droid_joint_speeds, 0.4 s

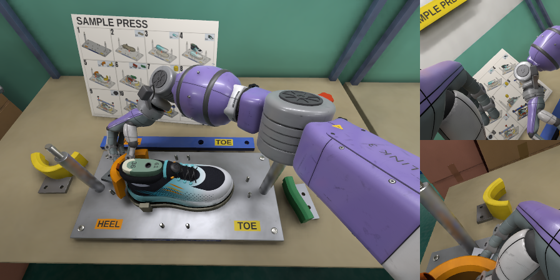R joints 94 -7 -88 48 125 -65 -13, 396 223 77, -78 13 -61, 28 94 -17, 12, tips 13 23 126, 21 51 123, 5 50 121, -12 50 119. L joints 136 111 -86 132 112 -55 -14, 371 313 317, 28 -19 -94, -77 54 -34, 34, tips 16 -8 124, 21 -57 125, 4 -57 125, -13 -60 122. Torso joints 422. Base. Head 0 54. Camera 162 0 493, 58 0 -81, 0 -100 0

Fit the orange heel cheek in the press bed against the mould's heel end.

[0.09, 0.00, -0.05, 0.14, -0.09, 0.01, 0.08, 1.00, -0.001, -0.023, 0.005, 0.000, 0.012, 0.007, 0.001, 0.011, 0.009, 0.000, 0.000, 0.000, 0.00, 0.00, 0.00, 0.00, 0.00, 0.00, 0.00, 0.64, 0.000, 0.000, 0.000, 0.000, 0.000, 0.000, 0.000, 0.000, 0.000, 0.000, 0.000, 0.000, 0.000, 0.000, 0.000, 0.000, 0.00, 0.00]
